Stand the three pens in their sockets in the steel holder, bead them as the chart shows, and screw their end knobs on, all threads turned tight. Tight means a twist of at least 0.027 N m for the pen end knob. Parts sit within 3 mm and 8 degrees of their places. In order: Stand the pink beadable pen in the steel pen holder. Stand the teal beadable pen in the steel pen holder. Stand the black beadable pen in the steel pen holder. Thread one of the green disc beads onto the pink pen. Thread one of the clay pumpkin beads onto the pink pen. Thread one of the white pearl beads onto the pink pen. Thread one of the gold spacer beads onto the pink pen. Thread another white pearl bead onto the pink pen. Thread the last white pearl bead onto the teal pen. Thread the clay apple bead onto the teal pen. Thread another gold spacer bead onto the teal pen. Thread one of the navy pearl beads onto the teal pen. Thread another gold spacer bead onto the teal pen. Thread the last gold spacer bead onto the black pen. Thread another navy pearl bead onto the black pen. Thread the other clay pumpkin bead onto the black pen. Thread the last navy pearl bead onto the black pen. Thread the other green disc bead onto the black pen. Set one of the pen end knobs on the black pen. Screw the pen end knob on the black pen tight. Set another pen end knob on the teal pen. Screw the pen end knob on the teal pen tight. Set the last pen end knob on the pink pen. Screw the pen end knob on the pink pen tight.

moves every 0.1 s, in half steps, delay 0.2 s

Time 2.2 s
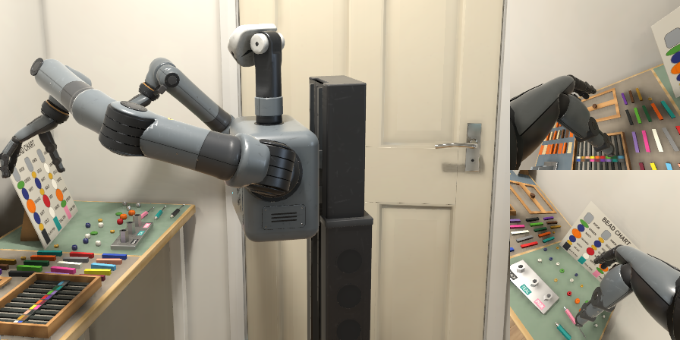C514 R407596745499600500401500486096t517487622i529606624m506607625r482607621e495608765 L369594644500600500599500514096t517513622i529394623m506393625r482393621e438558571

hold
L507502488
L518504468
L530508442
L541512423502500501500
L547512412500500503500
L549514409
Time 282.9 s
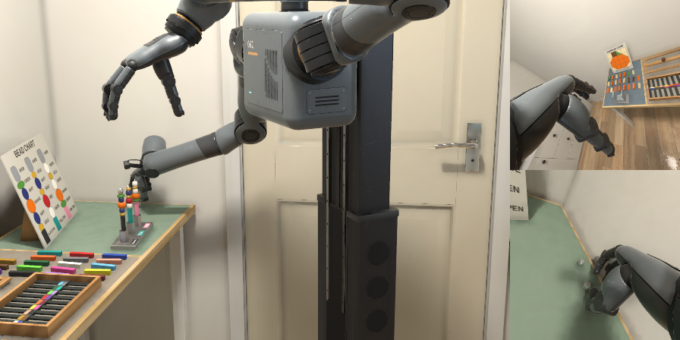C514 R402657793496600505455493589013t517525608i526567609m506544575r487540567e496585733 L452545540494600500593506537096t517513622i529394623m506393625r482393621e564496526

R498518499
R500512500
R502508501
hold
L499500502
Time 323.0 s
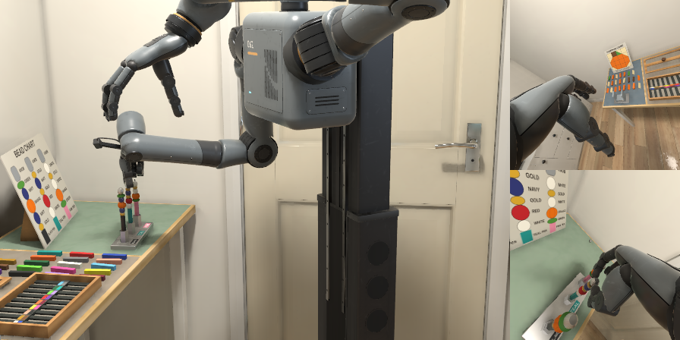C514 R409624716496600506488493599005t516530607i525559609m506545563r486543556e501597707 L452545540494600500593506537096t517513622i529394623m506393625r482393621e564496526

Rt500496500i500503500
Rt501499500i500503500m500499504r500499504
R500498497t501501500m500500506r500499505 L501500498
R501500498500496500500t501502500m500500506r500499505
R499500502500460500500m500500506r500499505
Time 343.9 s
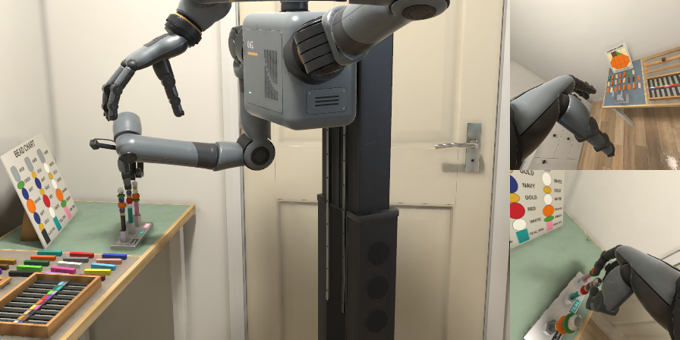C514 R409625716498600507492493599010t517528608i526565609m506544575r487540567e499598703 L452545540494600500593506537096t517513622i529394623m506393625r482393621e565496526

hold
hold
R502500501 L499500502
R500486503
R499462504
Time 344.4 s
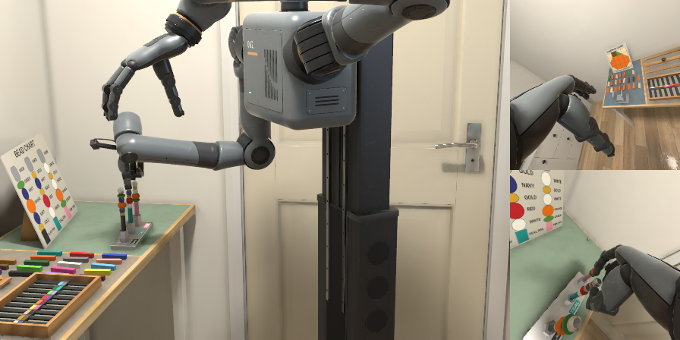C514 R409625716498600507492493599010t517528608i526565609m506544575r487540567e499597704 L452545540494600500593506537096t517513622i529394623m506393625r482393621e565496526

R494452526500496500500t500498500i500502500
R487462561500492500500
R482478588500488500500i500502500
R478494598500486500500e502486552
R477504599500486500500e503484554
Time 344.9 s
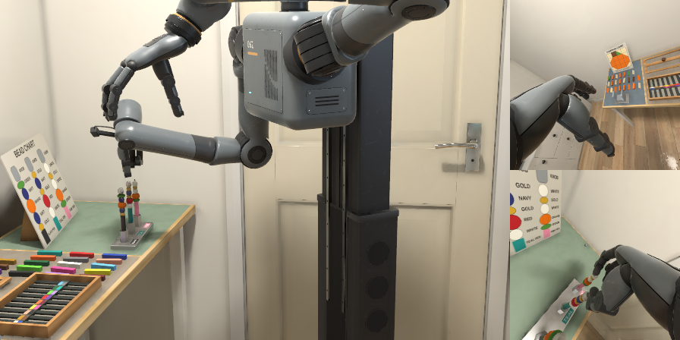C514 R408616723497600507489493599012t517526608i526566609m506544575r487540567e497597707 L452545540494600500593506537096t517513622i529394623m506393625r482393621e564496526

R478508598500484500500e505482548
R479514593502484501500e509482543
R481520592502482501500e508482542 L502500497
R479526591500482503500e506482538
R481532592500482503500e503482535
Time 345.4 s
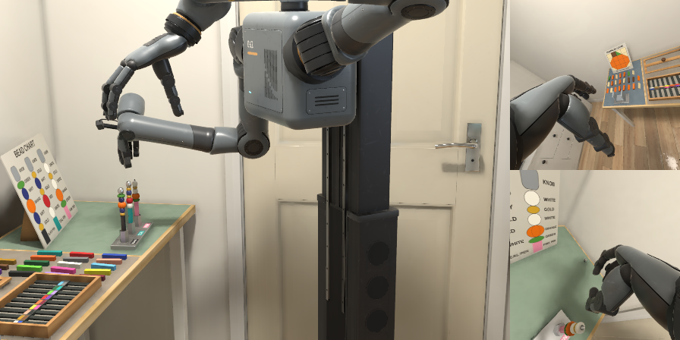C514 R402617750498600506475494597013t517526608i526567609m506544575r487540567e497592721 L452545540494600500593506537096t517513622i529394623m506393625r482393621e564496526

R480538589502482501500e498480534
R481544585502482501500e495480532
R484552582502484501500e490482528
R485560577500484500500
R484566572499484502500
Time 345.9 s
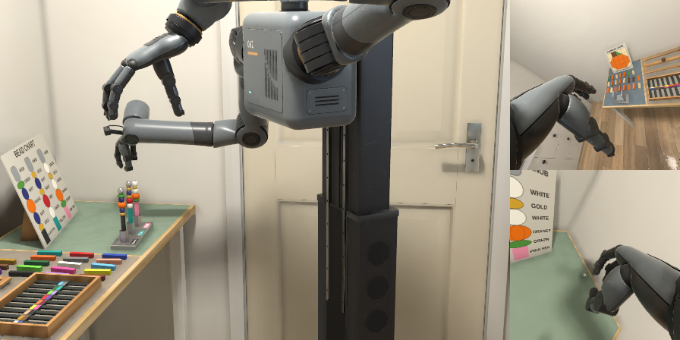C514 R396626775496600505459494591013t517526608i526567609m506544575r487540567e497587731 L452545540494600500593506537096t517513622i529394623m506393625r482393621e565496527

R486572566500486503500
R489570555502488501500
R491562547502490501500
R494550533502494501500
R497536520502496501500
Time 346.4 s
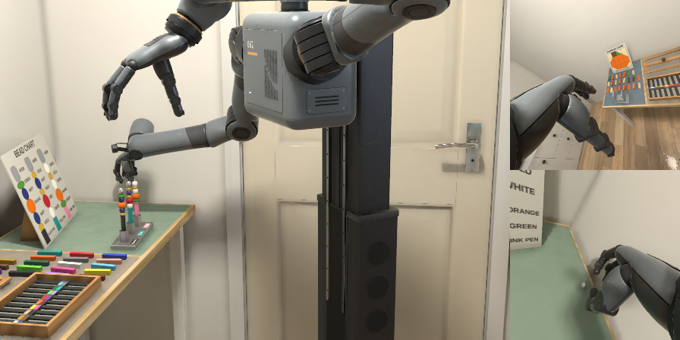C514 R392644794496600504447494584013t517526608i526567609m506544575r487540567e489583735 L452545540494600500593506537096t517513622i529394623m506393625r482393621e565496527

R498520509
hold
R500502500
hold
R502500501 L499500502
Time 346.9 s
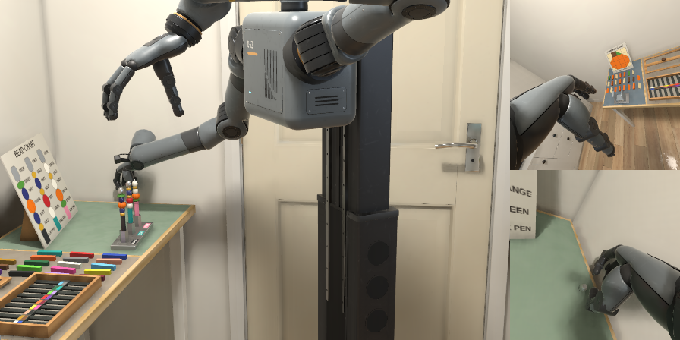C514 R390652799495600505444493582013t517526608i526567609m506544575r487540567e483582735 L452545540494600500593506537096t517513622i529394623m506393625r482393621e565496527

hold
hold
R497514500
R495530496 L501500498
R494534495
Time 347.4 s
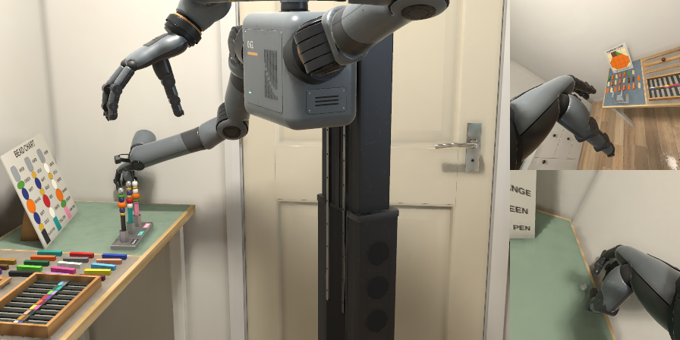C514 R391652799495600505444493582013t517526608i526567609m506544575r487540567e483582735 L452545540494600500593506537096t517513622i529394623m506393625r482393621e564496526

R497534498
R498526499
R498518499
R500512500
R500506500
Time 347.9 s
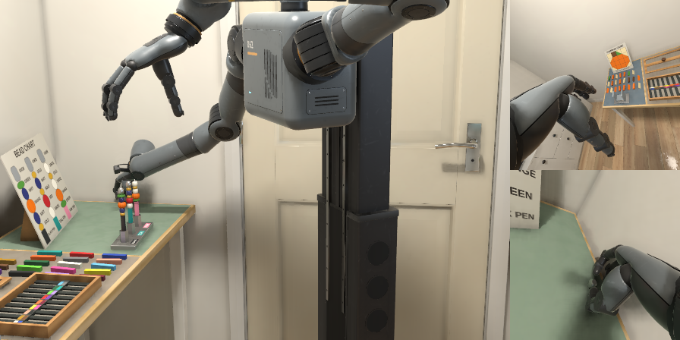C514 R390661799496600505444494582013t517526608i526567609m506544575r487540567e478582732 L452545540494600500593506537096t517513622i529394623m506393625r482393621e565496526

R500502503 L499500502
hold
hold
R500502500t500503500i500497500
Rt500505500i499495500
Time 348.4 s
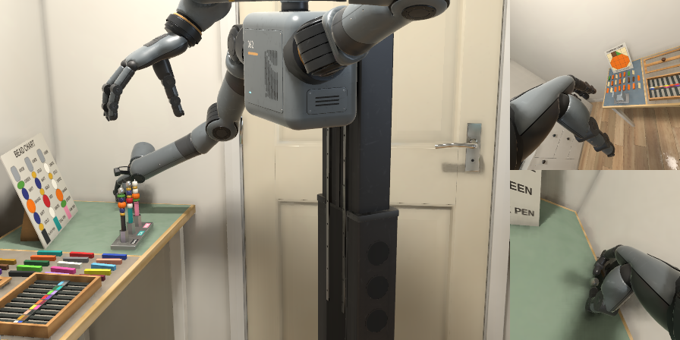C514 R390662799495600505444493582013t517526608i526567609m506544575r487540567e476582732 L452545540494600500593506537096t517513622i529394623m506393625r482393621e564496526

hold
Ri499495500
Ri499495500
Rt500501500i499495500
R498502499t500502500i499495500 L501500498
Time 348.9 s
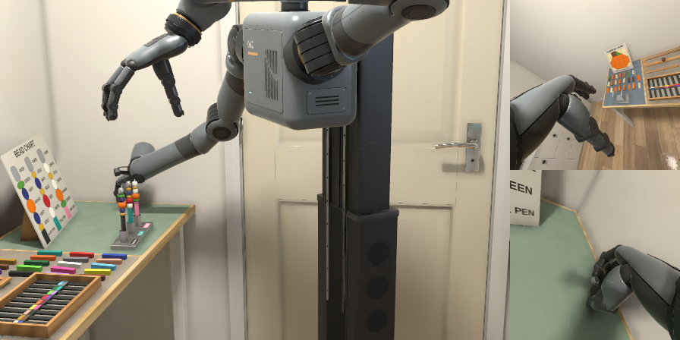C514 R390662799495600505444493582006t517530608i525561609m506544575r487540567e476582732 L452545540494600500593506537096t517513622i529394623m506393625r482393621e564496526

Rt500499499i500499499
Rt501502499i500498498m500500498r500500498
Rt502504498i500496497m500500497r500500497
Rt501504499
Rt501505499i500495498m500500497r500500497
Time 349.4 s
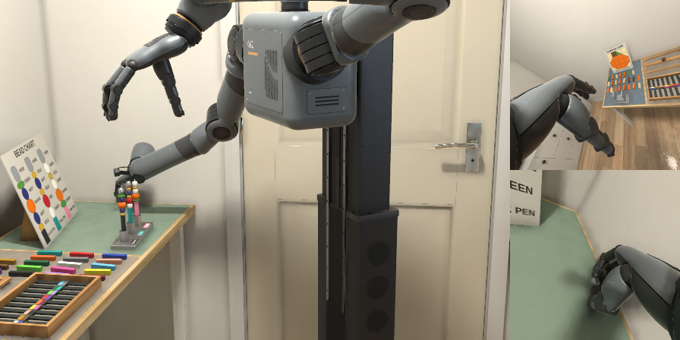C514 R390662799495600505444493582004t517530607i525558609m506544574r487540566e476582732 L452545540494600500593506537096t517513622i529394623m506393625r482393621e565496526

Rm500500497r500500497
Rm500500497
Rm500500497r500500497
R500498500m500500497
R500490500
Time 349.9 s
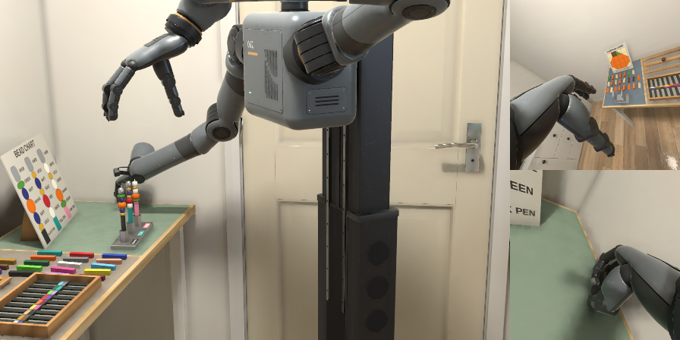C514 R389662799495600505444493582003t517531607i525557608m506544569r487540561e476582732 L452545540494600500593506537096t517513622i529394623m506393625r482393621e565496526

R501478498t501505498m500500497r500501498
R504462495 L499500502
R508448486
R511432470m500501498r500501498
R515424456e566502514
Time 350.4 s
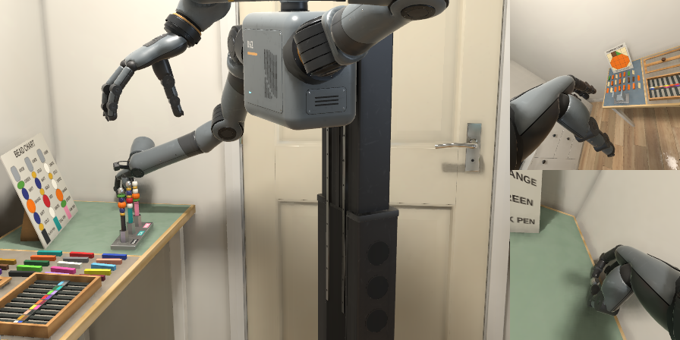C514 R390656798495600505444493582003t517531607i525557608m506544565r487541558e480583733 L452545540494600500593506537096t517513622i529394623m506393625r482393621e564496526

R520424447
R521430438
R522434431 L501498498
R523440429
R524446425
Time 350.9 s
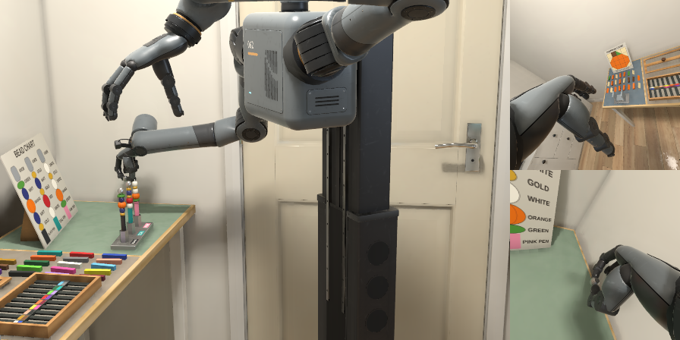C514 R395636784495600505444492582003t517531607i525557608m506545564r487542556e497584735 L452545540494600500593506537096t517513622i529394623m506393625r482393621e564496526

R527450422
R528458417e535504485
R528468413e531504484
R531476412 L499502502
R531482412
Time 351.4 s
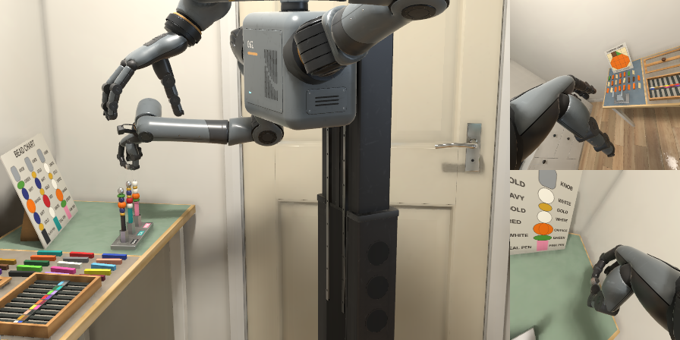C514 R402622762494600506444492583003t517531607i525557608m506545564r487542556e508586731 L452545540494600500593506537096t517513622i529394623m506393625r482393621e564496526

R529490416 L500500500
R524496425
R519500441e514504486
R512502459 L503500500
R505502481 L500500503
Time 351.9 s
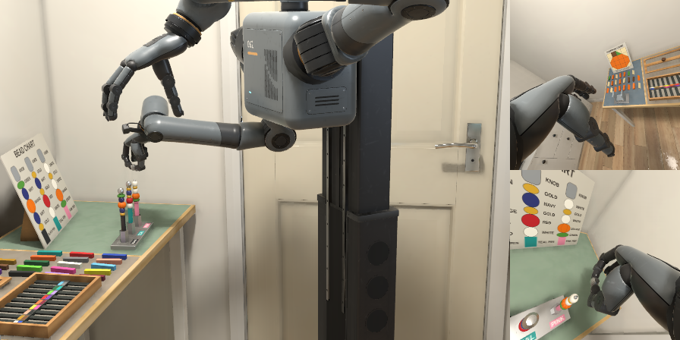C514 R410618740495600505444493583003t517531607i525557608m506545564r487542556e515589723 L452545540494600500593506537096t517513622i529394623m506393625r482393621e564496526

R501500493 L500500500
R500500500 L499498502
R500500500 L500500500
R498502499 L501500498
R499508492
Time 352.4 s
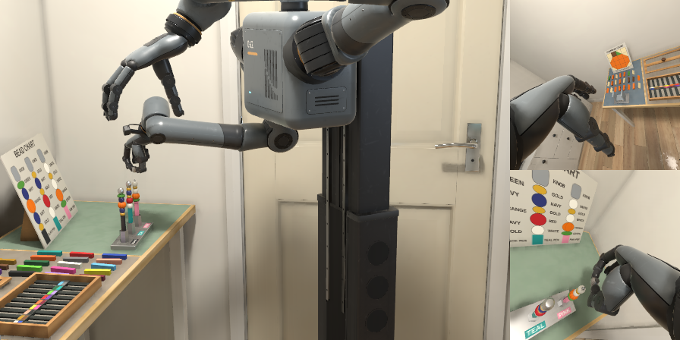C514 R411619736495600505444493583003t517531607i525557608m506545564r487542556e516589722 L452545540494600500593506537096t517513622i529394623m506393625r482393621e564496526

R498514486
R497516490
R498516496
R500514503
R501510506
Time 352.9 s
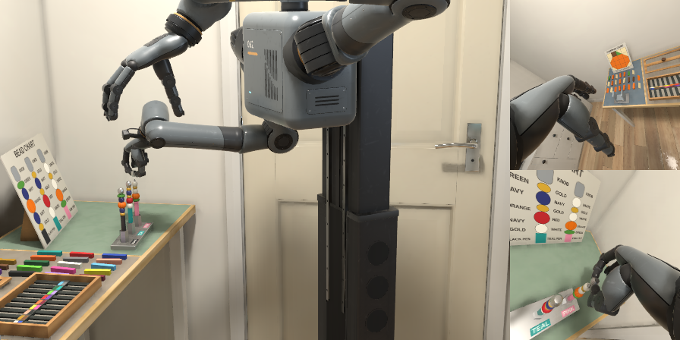C514 R411622734495600505444493582003t517531607i525557608m506545564r487542556e516590721 L452545540494600500593506537096t517513622i529394623m506393625r482393621e565496527

R500506503
R500504500
R500504500
hold
hold
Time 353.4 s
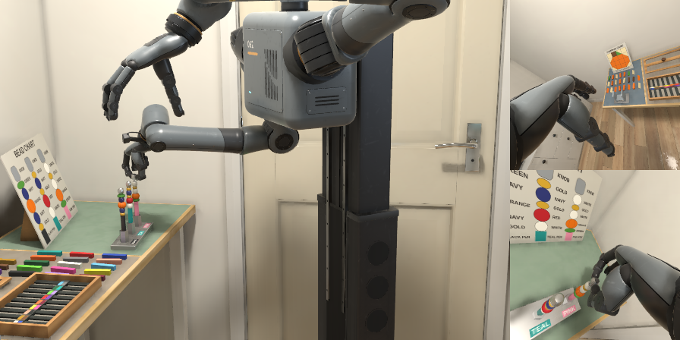C514 R411624734495600505444493582003t517531607i525557608m506545564r487542556e517590721 L452545540494600500593506537096t517513622i529394623m506393625r482393621e565496527

hold
R501498498500522500500
R501498498500546500500
R501500496500562500500e444528455
R501500496500570500500e432522466
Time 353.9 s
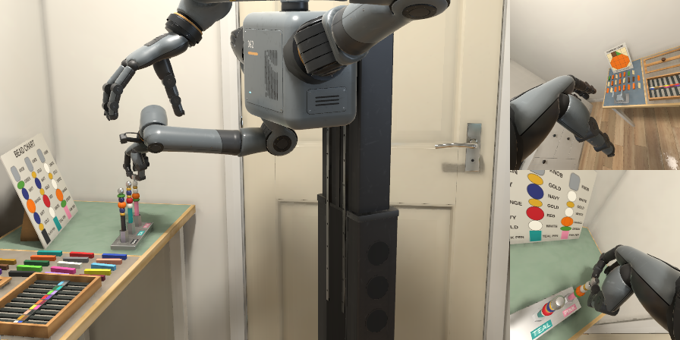C514 R411624734496600505454493589003t517531607i525557609m506545564r487542556e515591719 L453545540494600500593506537096t517513622i529394623m506393625r482393621e565496527

R501500496500566500500e432514476
R501498498501556498500t501504499r500501500
R500498500501532498500t501501500i500499500r500501500
R500500500t500499500i500501500r500499500 L499500502
Rt500499500r500499500
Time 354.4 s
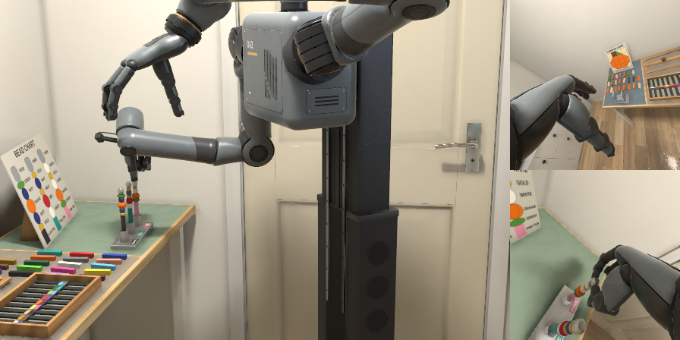C514 R411624733499600507508493599003t516531607i525557609m506545564r486543556e499596709 L452545540494600500593506537096t517513622i529394623m506393625r482393621e565496527

Rt500498500i500502500
Rt500497500i500502500
Rt500495500i500504500
Rt500497500i500505500m500499502r500500502
Rt501500500m500500506r500499505
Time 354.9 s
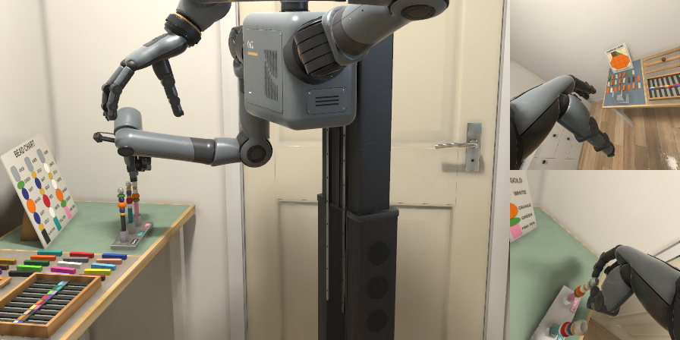C514 R411624734499600507510493599008t516528607i525560609m506545564r487542556e498596708 L452545540494600500593506537096t517513622i529394623m506393625r482393621e564496526

Rm500500506r500500507 L503500500
R500500500500496500500m500500506r500499506
R499500502500470500500m500500505r500499505 L501500498
R498500503500438500500m500499505e561480551
R499500507499412502500r500500502 L500498503
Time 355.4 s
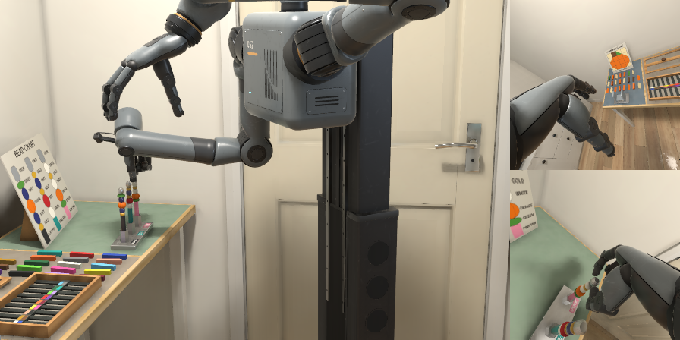C514 R411624734499600507505493600011t517527607i526565609m506544571r487541564e498596709 L452545540494600500593506537096t517513622i529394623m506393625r482393621e565496526

R499500507499398502500e594446588
R498498503499392502500r500500501
R497498500497388500500
R494500498497388500500e547396604 L500500497
R494498498499392502500
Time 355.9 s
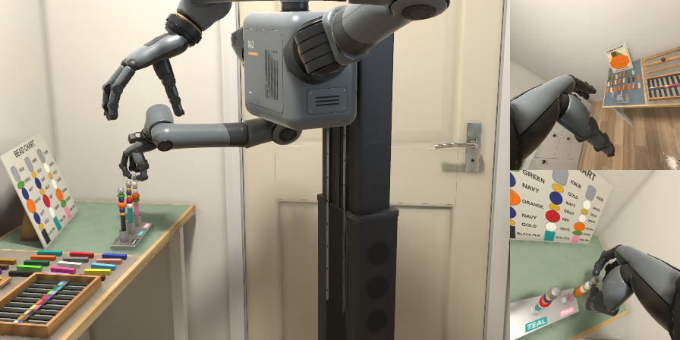C514 R410624735495600504426494567011t517527607i526565609m506544575r487540566e519585728 L452545540494600500593506537096t517513622i529394623m506393625r482393621e564496526

R497498498499404502500e488370605
R497498498498418503500
R496498499496428502500
R496498499497446500500e432380553
R496498499500462500500e441414530
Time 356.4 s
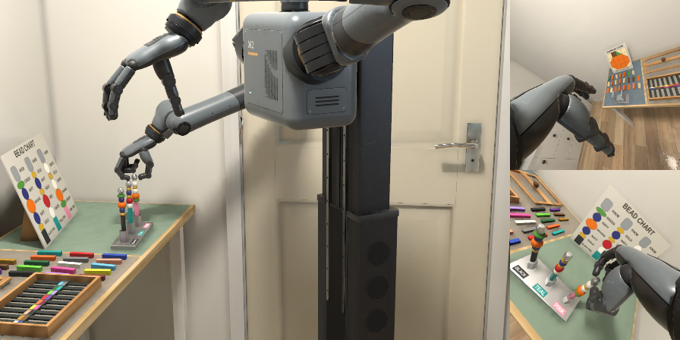C514 R410624734494600499401494489011t517527607i526565609m506544575r487540567e521553756 L453545540494600500593506537096t517513622i529394623m506393625r482393621e565496527

R498498499500470500500e439420518
R500498500498472499500e432416512
R500500500498472499500e438434504 Le500500500
R499500502500472500500 L499502502
R498498499500472500500
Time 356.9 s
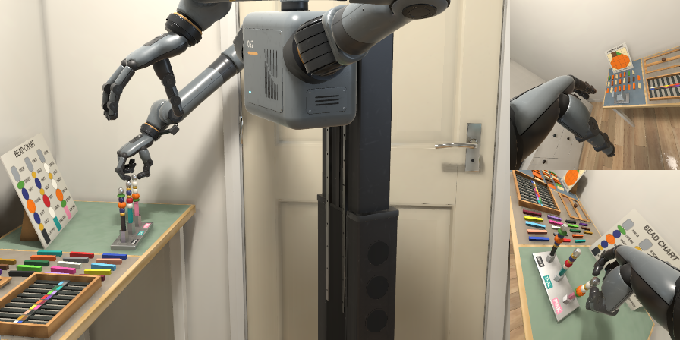C514 R409624734495600496413494452011t517527607i526565609m506544575r487540567e503526765 L452545540494600500593506537096t517513622i529394623m506393625r482393621e565496527

R498498499500456500500
R501500498500432500500 L502498501
R501500496498416499500
R498500493500404497500
R497500490500394497500 L498500499
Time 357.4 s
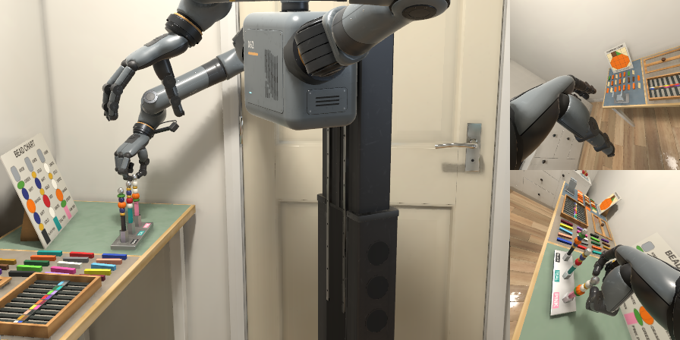C514 R409624734497600495445494417011t517527607i526565609m506544575r487540567e500535764 L453545540494600500593506537096t517513622i529394623m506393625r482393621e564496526

R501500493501390498500
R502500497501390498500e403518471
R506500499501390498500e407506469 L500500500
R504498501503392500500
R503498502504406498500
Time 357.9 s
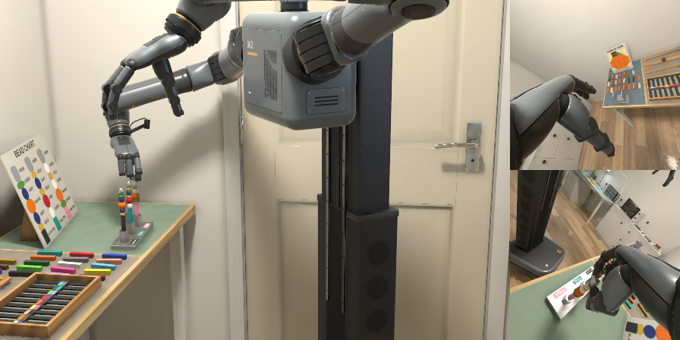C514 R409624732503600495541494409011t517527607i526565609m506544575r487540567e478546758 L452545540494600500593506537096t517513622i529394623m506393625r482393621e565496527

R503500502504426498500
R503500502503456500500
hold
hold
hold
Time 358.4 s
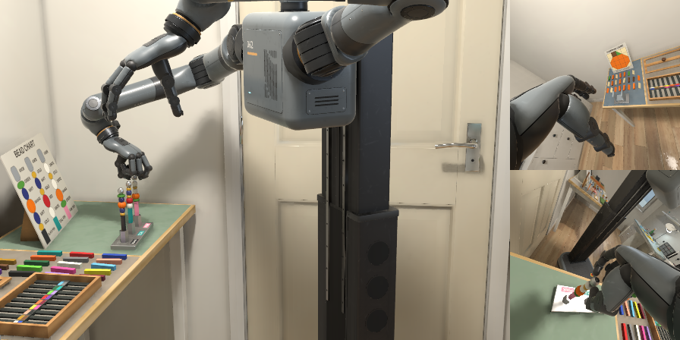C514 R410624732505600499589495454011t517527607i526565609m506544575r487540567e465548752 L452545540494600500593506537096t517513622i529394623m506393625r482393621e564496526

Rt500502501i500497500
Rt500505501i500495500
Ri500495500
Rt500503500i500495500
Rt500497500
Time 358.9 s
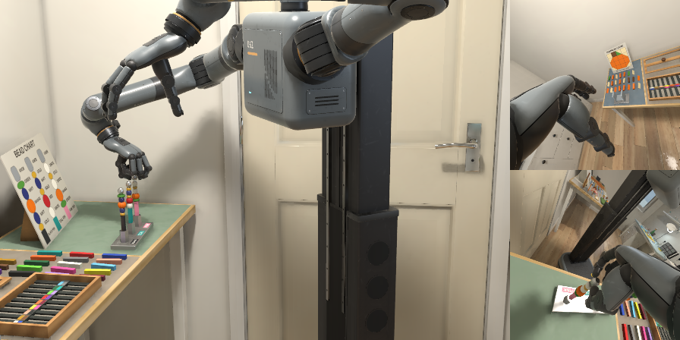C514 R410624732505600499589495454006t517530608i525561609m506544575r487540567e465548752 L452545540494600500593506537096t517513622i529394623m506393625r482393621e564496526

Rt500499498i500498498
Rt501503497i500497497m500500497r500500497
Rt501505497i500497497
R500500500500504500500t501506499i500496499m500500497r500500497
R500500500500530500500m500500497r500500497
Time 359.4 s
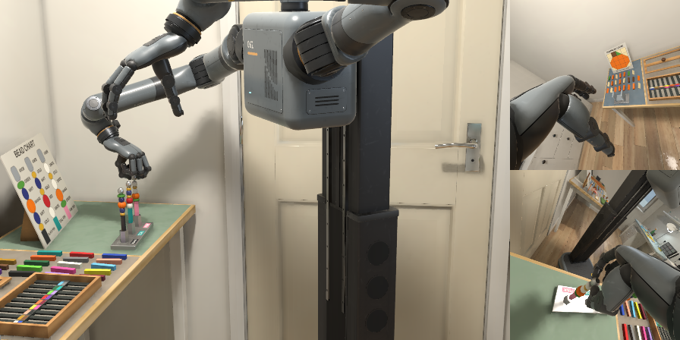C514 R410624732505600499589495454004t517530607i525558608m506544573r487540565e465548752 L452545540494600500593506537096t517513622i529394623m506393625r482393621e564496526

R497500500500560500500t501504499m500500497r500500497e522488515
R498502503500586500500t501503499m500500497r500500497
R498502503500602500500m500500497r500500497 L502500501
R499502504500608500500t501504499i500496498m500500497
R499502504499610502500m500500497r500501498
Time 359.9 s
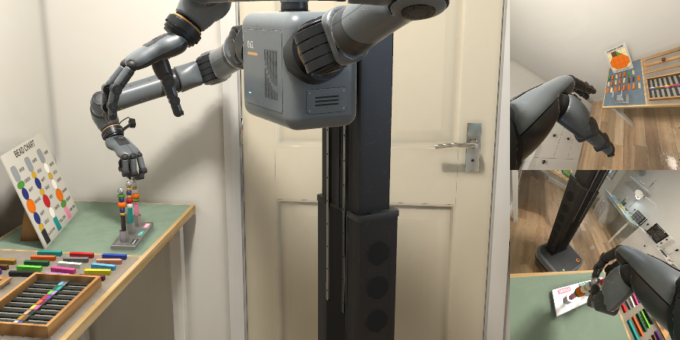C514 R409624732505600498563495422003t517531607i525558609m506544569r487540561e470546755 L452545540494600500593506537096t517513622i529394623m506393625r482393621e564496526

R499502504499610502500m500500497r500501498e590464528
R499502504499608502500
R499502507499602502500m500501498r500501499e574448516
R501502508500596503500
R499502504500576503500
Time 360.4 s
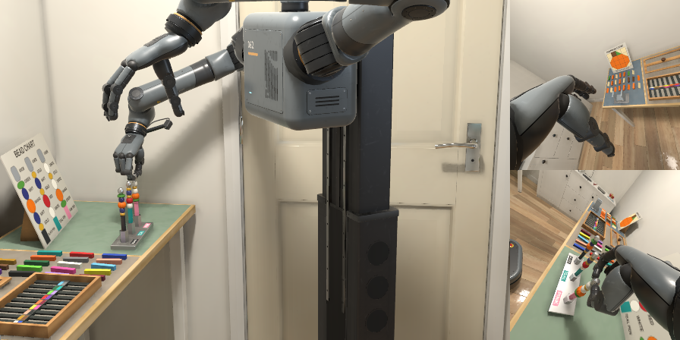C514 R409624734499600495456495411003t517531607i525558608m506544564r487541557e492537763 L452545540494600500593506537096t517513622i529394623m506393625r482393621e564496526

R501502498499546502500t501505498r500501499
R501502498499528502500e488462498
R502504501500524500500e514496501
R502502501500524500500e533526503
R503500500499522502500
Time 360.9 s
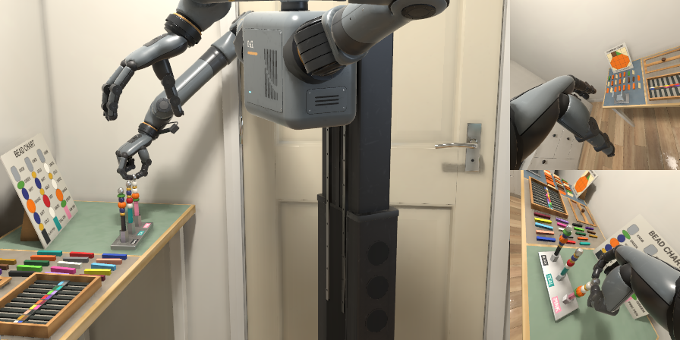C514 R408624734496600496416494445004t517531607i525558608m506545563r486543556e496520764 L452545540494600500593506537096t517513622i529394623m506393625r482393621e564496526

R503502500500522503500
R502502501502524501500t501503499e563578489
R500502500500524500500i500497499
R500502500500532500500i500496499
R502502501500552500500t502505498i500496498
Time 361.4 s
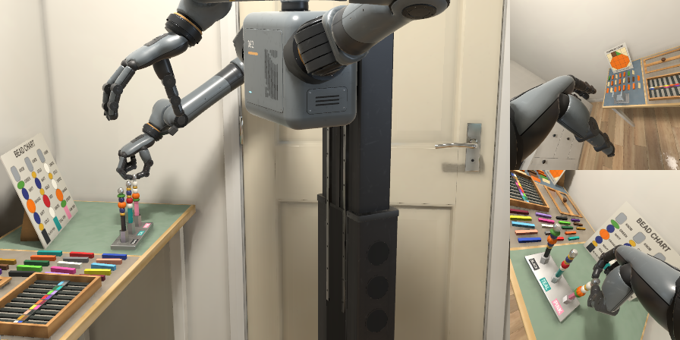C514 R409624734495600496407494463004t517531607i525558608m506545563r486543556e510534764 L452545540494600500593506537096t517513622i529394623m506393625r482393621e564496526

R504502501502566501500
R504502501502576501500i500495498
R504502501500592500500e515618407
R503502500501604498500
R501502498501610498500e456602401
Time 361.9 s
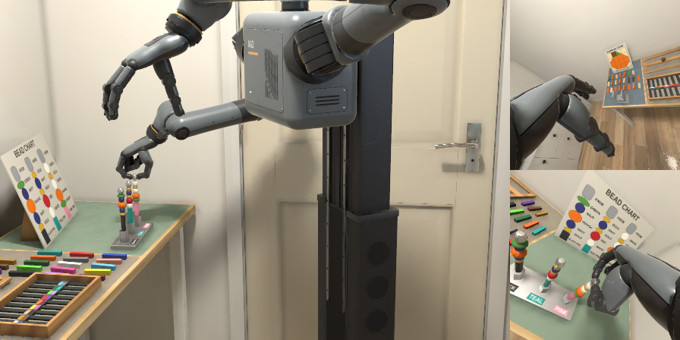C514 R410624735493600499401493514004t517531607i525558608m506545563r486543556e525565747 L453545540494600500593506537096t517513622i529394623m506393625r482393621e564496526

R502504497501612498500
R504504498501610498500
R504504495501602498500e405556417
R502504494502590497500t501504500m500500501r500500501
R501504496501566496500t501502500i500497499
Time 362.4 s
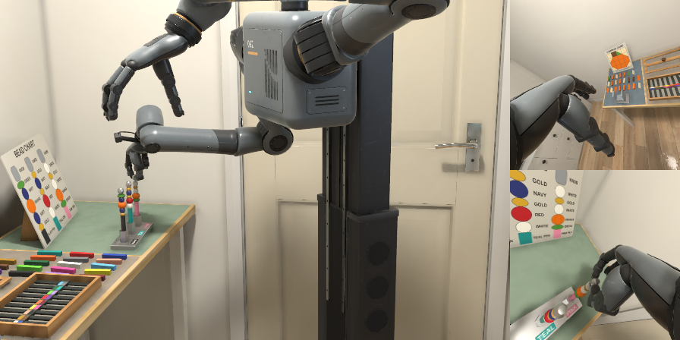C514 R411624734495600505471494595003t517531607i525558609m506545563r486543556e512591721 L452545540494600500593506537096t517513622i529394623m506393625r482393621e564496526

R501504498500534497500t500501500i500499500m500500499r500499500
Rt500499500i500501500m500500499r500500499
Rt500498500i500502500
Rt500497500i500503500
Rt500497500i500503500
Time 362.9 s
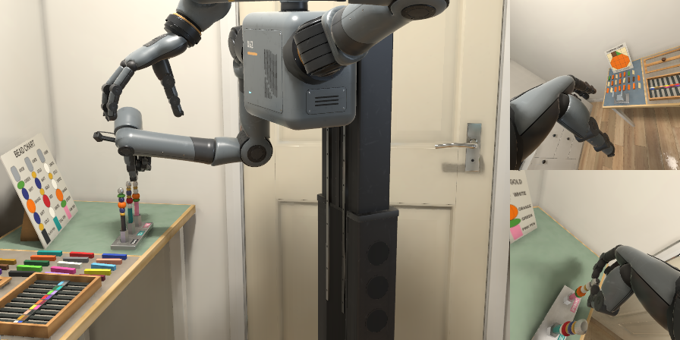C514 R411624733498600507510494599005t517530607i525559609m506545563r486542556e498596709 L452545540494600500593506537096t517513622i529394623m506393625r482393621e564496526

R499500502t500497500i500504500m500500501r500500501
Rt500499500i500504500m500499505r500499505
R499500502500488500500m500498507r500498507
R500500503500460500500m500498508r500498507e539488538
R499500504500430500500m500500506r500499505
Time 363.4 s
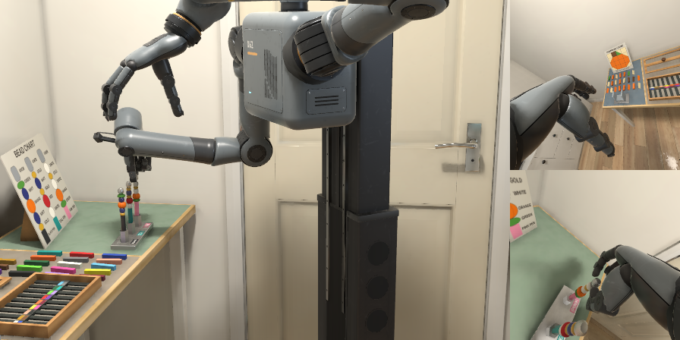C514 R411624734498600507510494599011t517527607i525563609m506544565r487542557e498596709 L452545540494600500593506537096t517513622i529394623m506393625r482393621e564496526

R498500506500408500500m500501505r500500504
R499498504500396500500e591440588
R498498503499390502500
R496500499499388502500e567404599
R496498499499388502500
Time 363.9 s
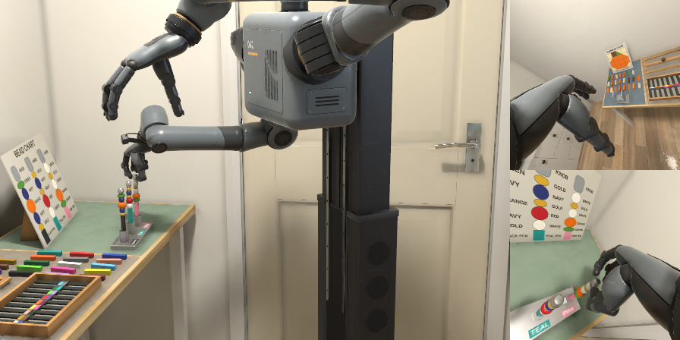C514 R411624735496600505437493577011t517527607i526565609m506544575r487541566e516588726 L452545540494600500593506537096t517513622i529394623m506393625r482393621e564496526

R496498499497394500500
R496498499496406502500e477362602
R496498499496418502500
R496498499499430502500e431364568
R496498499499448502500e436400539
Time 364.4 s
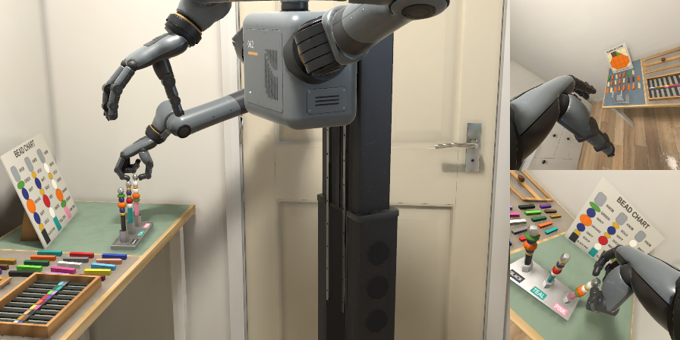C514 R410625734494600499401494491011t517527607i526565609m506544575r487541566e522557754 L452545540494600500593506537096t517513622i529394623m506393625r482393621e564496526

R498498499497462500500e439418523
R500498500498466499500e435420515
R499498502501466498500e444448506
R497498500500466500500
R497498498500456500500e508554496
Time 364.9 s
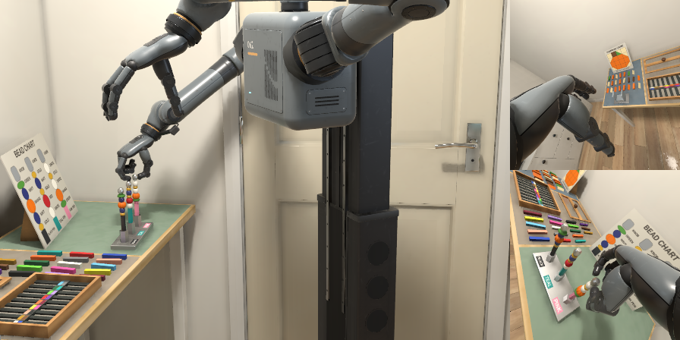C514 R409624734495600496414494449011t517527607i526565609m506544575r487541566e504528765 L452545540494600500593506537096t517513622i529394623m506393625r482393621e564496526

R501500496500434500500
R502500494498418499500
R501500493498406499500
R498500493500394497500
R499500494501390498500
